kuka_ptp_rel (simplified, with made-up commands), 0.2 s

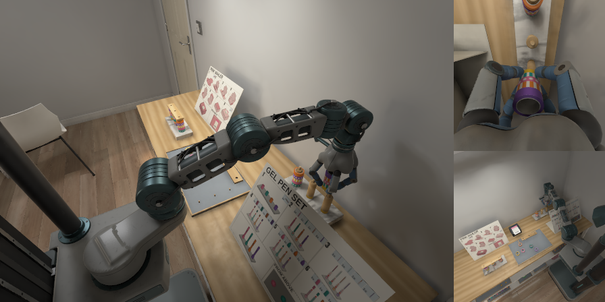R joints -18 33 58 37 0 84 31, 731 -79 168, 0 0 -100, 71 -71 0, 36, tips 0 -28 156, 27 0 156, 0 27 156, -27 0 156. Torso joints 581. Base. Camera 218 -404 757, 31 71 -64, 89 -44 -5

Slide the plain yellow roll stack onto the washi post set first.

PTP_REL {A1 1.39, A2 -1.05, A3 1.22, A4 -0.81, A5 -0.15, A6 -0.42, A7 -0.20}
GRIP(21.3)
